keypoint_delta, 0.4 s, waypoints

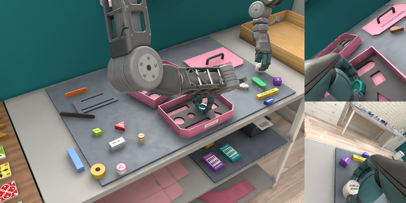R 467 747 1141, 1 100 0, 2 0 -100, 31, tips 16 23 125, 24 70 126, 6 70 125, -10 43 55. L 187 759 882, 2 100 1, 52 0 -86, 27, tips 15 -26 124, 23 -68 126, 6 -67 125, -10 -42 56. Base. Camera 1560, 0 64 77, 100 0 0

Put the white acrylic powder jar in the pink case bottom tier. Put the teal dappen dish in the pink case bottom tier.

R500501500500499485499499515t501512498i499495499m500494498r500499501 L501504500491500512505500487t500489497i500506498m500505499r500500500 B500500500
